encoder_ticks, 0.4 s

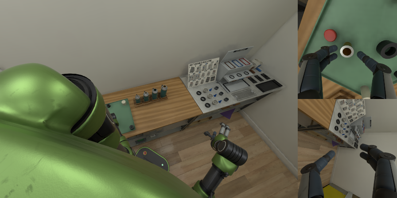R joints 5 -20 143 0 -100 1, 459 -254 383, 89 -9 -45, 45 -4 89, 62, tips 0 -40 146, 12 39 147, -12 39 147. L joints 64 -20 99 -16 -43 -154, 191 491 60, -1 -4 -100, 14 99 -4, 48, tips 0 33 145, 12 -32 146, -12 -32 147. Torso joints 816. Base. Head 31 58. Camera 91 36 1008, 46 27 -84, 51 -86 0
2102,1815,3678,2044,915,2054,62,0,-40,146,12,39,147,-12,39,147,2776,1817,3169,1865,1558,298,48,0,33,145,12,-32,146,-12,-32,147,816,0,0,2048,2395,2703

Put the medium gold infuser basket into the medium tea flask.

2102,1815,3678,2044,915,2054,62,0,-40,146,12,39,147,-12,39,147,2779,1822,3151,1867,1571,298,34,0,25,146,12,-24,146,-12,-24,147,816,0,0,2048,2394,2703
